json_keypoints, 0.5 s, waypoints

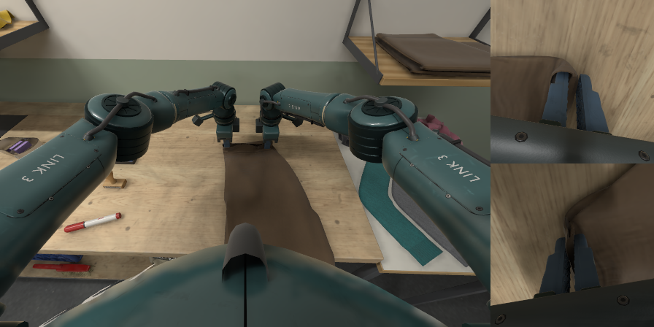R 639 -79 687, 14 -1 -99, -99 -2 -14, 7. L 637 65 690, 14 1 -99, 99 -1 14, 10. Base. Head 0 49. Camera 107 0 1185, 66 0 -75, 0 -100 0
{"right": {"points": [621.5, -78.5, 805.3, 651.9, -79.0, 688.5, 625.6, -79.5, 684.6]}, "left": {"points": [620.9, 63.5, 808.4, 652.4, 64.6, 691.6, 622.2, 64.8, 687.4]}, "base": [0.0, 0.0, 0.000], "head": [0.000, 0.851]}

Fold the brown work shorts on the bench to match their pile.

{"right": {"points": [627.6, -77.8, 805.5, 672.4, -78.3, 691.9, 627.6, -79.2, 683.4]}, "left": {"points": [625.7, 63.4, 809.2, 670.8, 64.5, 695.6, 625.2, 64.8, 687.0]}, "base": [-0.2, 0.0, 0.000], "head": [0.002, 0.851]}
